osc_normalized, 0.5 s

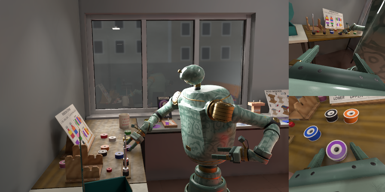R 505 -244 835, 78 11 -61, 14 -99 0, 81. L 148 284 943, 62 -77 -15, -78 -63 -4, 110. Base. Camera 875 1219 1419, -32 -94 -14, -94 33 -2

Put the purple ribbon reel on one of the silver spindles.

[0.002, 0.004, -0.005, 0.000, 0.000, 0.000, 0.00, 0.000, 0.000, 0.000, 0.000, 0.000, 0.000, -1.00, 0.000, 0.000, 0.000]
